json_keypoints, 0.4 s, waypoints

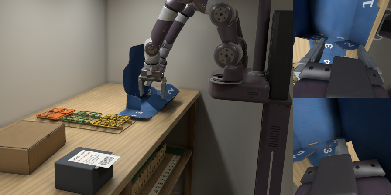R 488 -114 81, 31 20 -93, 95 -1 32, 0. L 391 133 88, 3 -21 -98, -100 0 -3, 94. Base. Camera -68 1620 447, 30 -92 -23, -95 -32 2
{"right": {"points": [450.3, -138.1, 192.9, 478.2, -113.8, 78.3, 497.1, -114.0, 84.6]}, "left": {"points": [387.6, 158.0, 205.4, 334.0, 132.8, 86.5, 447.9, 133.1, 89.7]}, "base": [0.0, 0.0, 0.000]}

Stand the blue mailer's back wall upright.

{"right": {"points": [450.6, -137.2, 185.9, 476.6, -112.9, 70.9, 496.0, -113.1, 77.0]}, "left": {"points": [427.8, 157.7, 203.6, 375.0, 132.6, 84.3, 488.9, 132.9, 88.3]}, "base": [-0.1, 0.1, 0.000]}
